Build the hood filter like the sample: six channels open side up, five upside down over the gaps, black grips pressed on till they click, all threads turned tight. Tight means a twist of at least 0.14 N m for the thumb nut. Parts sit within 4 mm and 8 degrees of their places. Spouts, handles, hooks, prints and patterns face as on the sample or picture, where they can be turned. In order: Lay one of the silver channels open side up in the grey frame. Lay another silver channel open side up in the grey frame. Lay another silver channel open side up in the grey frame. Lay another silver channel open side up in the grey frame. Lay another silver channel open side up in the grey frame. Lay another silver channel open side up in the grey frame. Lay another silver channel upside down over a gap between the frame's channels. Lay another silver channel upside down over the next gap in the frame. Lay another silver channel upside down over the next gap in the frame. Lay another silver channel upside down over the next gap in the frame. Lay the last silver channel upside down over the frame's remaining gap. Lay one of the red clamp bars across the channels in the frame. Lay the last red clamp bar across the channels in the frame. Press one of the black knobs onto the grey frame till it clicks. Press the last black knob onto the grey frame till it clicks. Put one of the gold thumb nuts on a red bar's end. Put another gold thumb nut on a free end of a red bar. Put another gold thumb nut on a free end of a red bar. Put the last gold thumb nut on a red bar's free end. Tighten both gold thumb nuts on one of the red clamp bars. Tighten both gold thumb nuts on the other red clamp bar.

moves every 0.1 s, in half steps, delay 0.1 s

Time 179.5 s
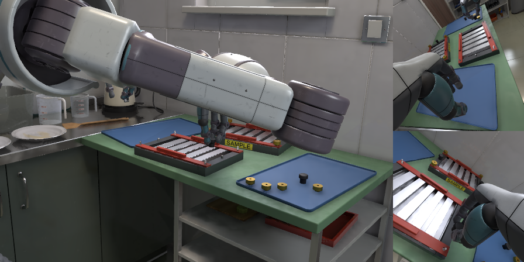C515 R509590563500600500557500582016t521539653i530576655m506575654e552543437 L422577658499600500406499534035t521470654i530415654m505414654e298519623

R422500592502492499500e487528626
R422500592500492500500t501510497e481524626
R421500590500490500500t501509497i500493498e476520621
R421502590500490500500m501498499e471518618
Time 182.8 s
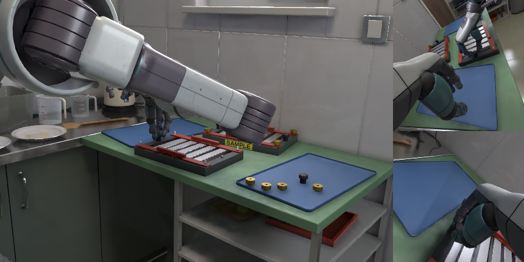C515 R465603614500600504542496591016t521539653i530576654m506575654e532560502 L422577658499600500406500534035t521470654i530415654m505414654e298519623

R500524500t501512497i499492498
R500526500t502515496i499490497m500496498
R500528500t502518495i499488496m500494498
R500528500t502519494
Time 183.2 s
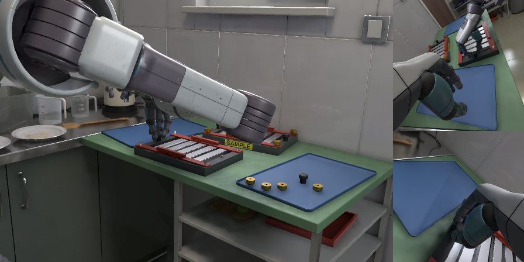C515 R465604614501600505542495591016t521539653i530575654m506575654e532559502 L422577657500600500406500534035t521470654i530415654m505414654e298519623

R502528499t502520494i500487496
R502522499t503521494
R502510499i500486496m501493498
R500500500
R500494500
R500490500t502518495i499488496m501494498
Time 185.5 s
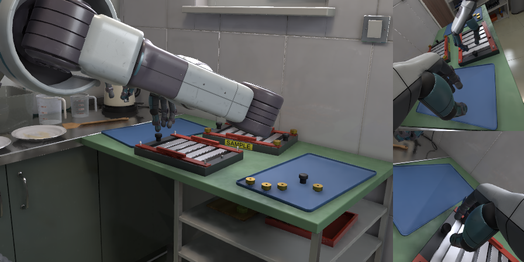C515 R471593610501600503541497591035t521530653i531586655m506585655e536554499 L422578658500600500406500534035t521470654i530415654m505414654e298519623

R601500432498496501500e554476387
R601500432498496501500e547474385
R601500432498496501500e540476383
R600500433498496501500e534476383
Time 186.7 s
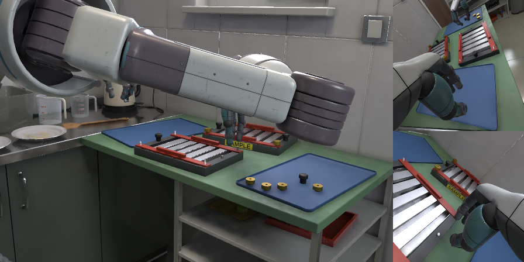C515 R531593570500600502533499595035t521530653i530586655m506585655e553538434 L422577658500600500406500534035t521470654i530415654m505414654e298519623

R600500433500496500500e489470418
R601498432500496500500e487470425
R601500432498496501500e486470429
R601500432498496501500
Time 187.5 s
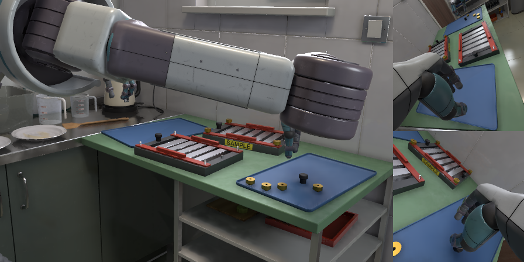C515 R571593543500600501527499596035t521530653i530586655m506585655e549527406 L422577658500600500406500534035t521470654i530415654m505414654e298519623

R545542469498498501500
R520536488
R500522500
R499508502499500498500
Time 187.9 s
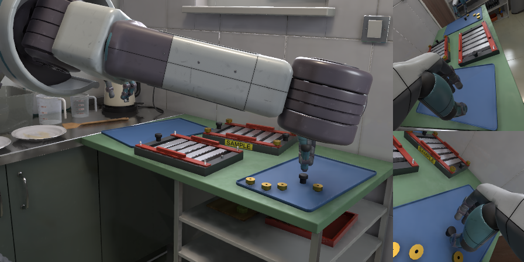C515 R579601537499600500525500597035t521530653i530586655m506585655e547528403 L422577658499600500406500534035t521470654i530415654m505414654e298519623

hold
R500500500
hold
R500508500e501498502
R501522502e501502502
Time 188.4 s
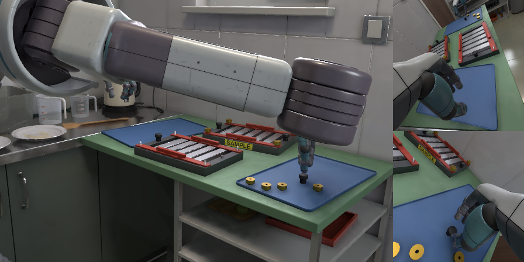C515 R579601538500600500525500597035t521530653i530586655m506585655e547529403 L422577658499600500406500534035t521470654i530415654m505414654e298519623

R501534502e502504506
R498536501
R500526500
R499520498
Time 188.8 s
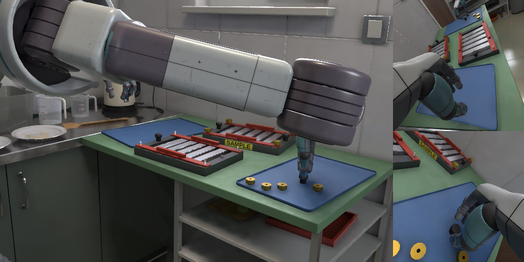C515 R579607538500600500525500597035t521530653i530586655m506585655e547529404 L422577658499600500406500534035t521470654i530415654m505414654e298519623

R500514500
hold
hold
hold
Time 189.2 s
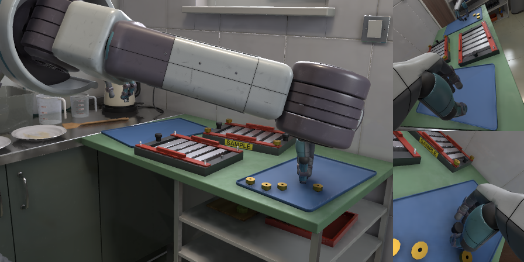C515 R579610538500600500525500597035t521530653i530586655m506585655e547530404 L422577658499600500406500534035t521470654i530415654m505414654e298519623

Rt500502500i500497500m500498500
Rt500505500i500494500m500494500
Rt500509500i500494500
Rt500506500i500493500m500494500
Rt500504500i500494500m500494500
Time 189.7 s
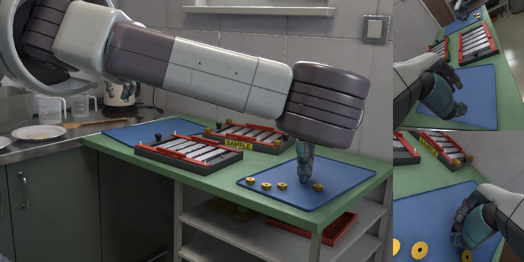C515 R579610538500600500525500597026t521534653i530581655m506581655e547530404 L422577658499600500406500534035t521470654i530415654m505414654e298519623

Rt500504500
Rt501505499i500496499m500499499
Rt502516495i500490496m500497498
R500498500t503523492i500485494m500495497
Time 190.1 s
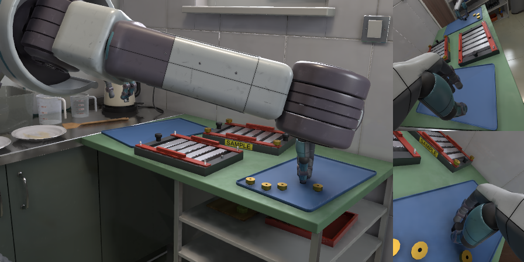C515 R579610538500600500525500597019t521537654i530577655m506576655e547530404 L422577658499600500406500534035t521470654i530415654m505414654e298519623

R500482500t502519494i500487495
R498460501i499485496m500494498
R491436505t502518495
R477422513500498500500t502518494i499485495
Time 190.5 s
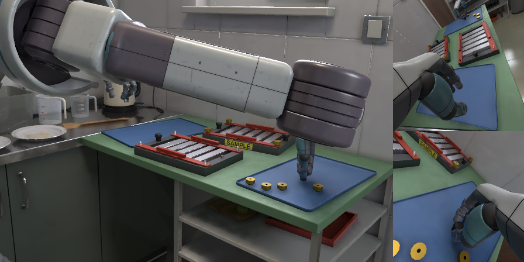C515 R579606538500600500525500597016t521540653i530577655m506576654e547529404 L422577658499600500406500534035t521470654i530415654m505414654e298519623

R452424528500496500500t501513496i500488496m500496499
R426442541500494500500t501512497i500490497m500497499
R411468552500492500500t501512497e512498530
R405486556500490500500e515502537
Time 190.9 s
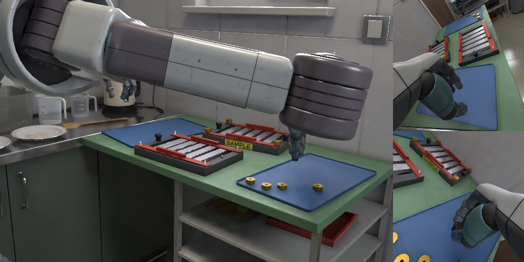C515 R570592542500600500523500597016t521539653i530576655m505575654e548527404 L422577658499600500406500534035t521470654i530415654m505414654e298519623

R401500555499490502500t501514496i499489497
R399500555501492502500
R402500557501492502500t501513497i499490497
R401500555500492500500t502512497m501498499
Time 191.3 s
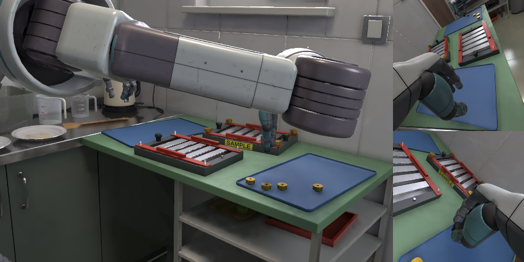C515 R551590553500600500517500599016t521539653i530576655m505575654e551529413 L422577658499600500406500534035t521470654i530415654m505414654e298519623

R402502557500490500500t502511497i500491497e512518565
R403506554500490500500t501509497i500492497m501499499e511518568
R412520550500492500500e508524564
R426536539501494502500t501510497
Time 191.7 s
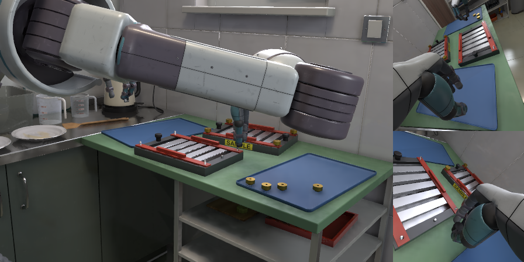C515 R531590564500600500511500599017t521539653i530576655m506575654e553533426 L422577658499600500406500534035t521470654i530415654m505414654e298519623

R457540524501496502500t502514496i499490497m500497499
R484534511t502519494i499486495m500495498
R498522501t502521494i499485495
Rt502520494i500485495
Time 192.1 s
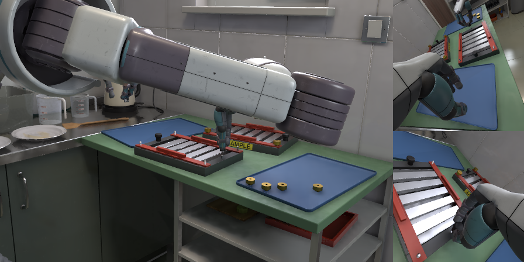C515 R521598570499600500508500600016t521539653i530576655m506575654e553539433 L422578658499600500406500534035t521470654i530415654m505414654e298519623

hold
Rt502513496i500489496m500497499
Rt502512497i499490497
R500502500
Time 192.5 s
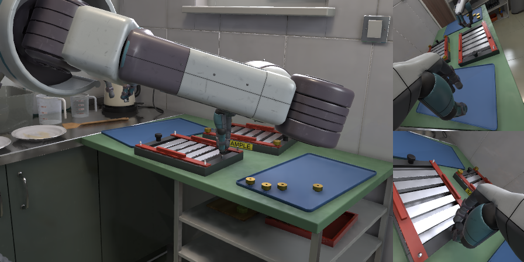C515 R521599570499600500508500600016t521540653i530576655m506575654e553539433 L422577658499600500406500534035t521470654i530415654m505414654e298519623

R502508501499500502500m500498499
R502512501497500503500t501512497
R501512502i500490497
R498512501t501511497
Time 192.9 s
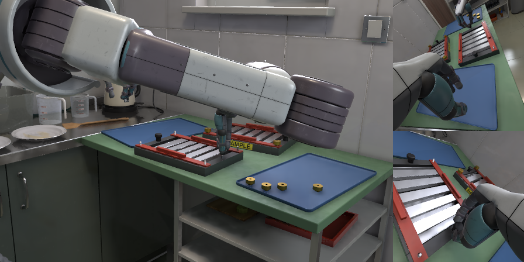C515 R521600570498600499508501600016t521539653i530577655m506575654e553540434 L422577658499600500406500534035t521470654i530415654m505414654e298519623

R500512500
R500512500
R500512500
R500510500
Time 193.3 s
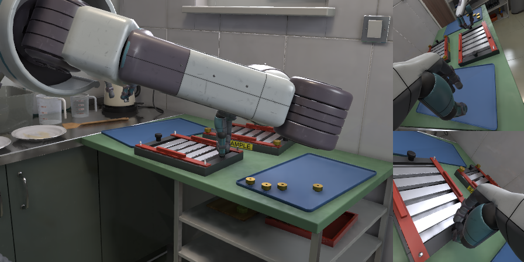C515 R521602570498600499508501600016t521539653i530576655m506575654e553541434 L422577658499600500406500534035t521470654i530415654m505414654e298519623

hold
Rt502513496
Rt502515496i499489497m501497500
Rt502517495i499488496
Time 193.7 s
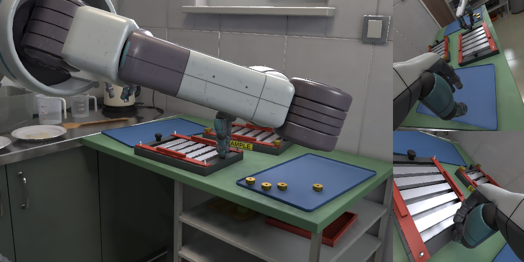C515 R521603570498600499508501600016t521539653i530576655m506575654e552541434 L422577658499600500406500534035t521470654i530415654m505414654e298519623

R500506500
R500510500m500497499
R500514500t502515496i499489497
R502520499
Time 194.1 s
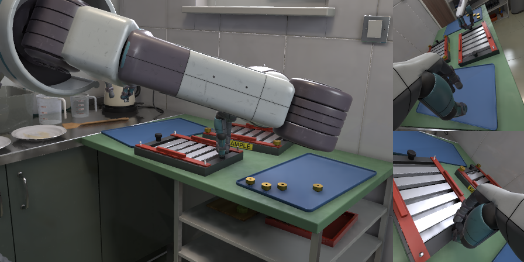C515 R521603570498600499508501600016t521539653i530575655m506575654e552541434 L422577658499600500406500534035t521470654i530415654m505414654e298519623

R502526499i499490497
R502528499t502515496i500491497m500499500
R502530499t502514496m500498499
hold
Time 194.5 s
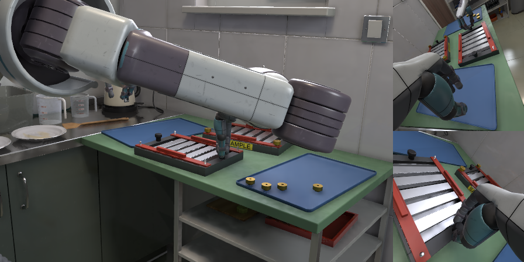C515 R521604570498600500508500600016t521539653i530575654m506574654e552542434 L422577657500600500406500534035t521470654i530415654m505414654e298519623

R502526499t502515496m500497499
R501514498t503519495i499489497m500496499
R501502498t503522494i499487496m501495499e502492499
R502494499t503522493
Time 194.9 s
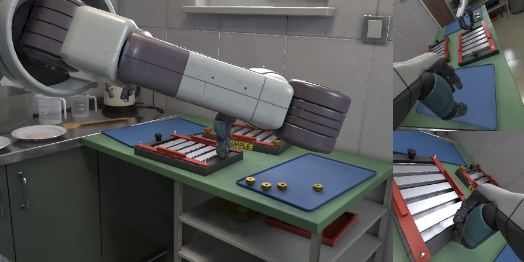C515 R520604570498600499508501600016t521538653i530575654m505575653e552542434 L422577657500600500406500534035t521470654i530415654m505414654e298519623

R502490499t503520494
R500490500t502516495i499489496m500495498
R500490500t502514496i499490497m500496498
Rt502513496i499491497
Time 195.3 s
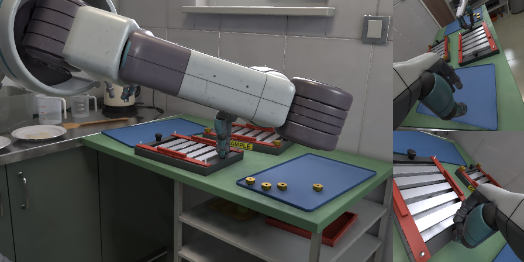C515 R521603570498600499508501600016t521539653i530575655m506575654e553541434 L422578658499600500406500534035t521470654i530415654m505414654e298519623

Rt502512496i499492497
Rt502511497
Rt501506499i500496499m500498500
Rt500501500i500500501m500500501
Rt501500500i500501500m500501500
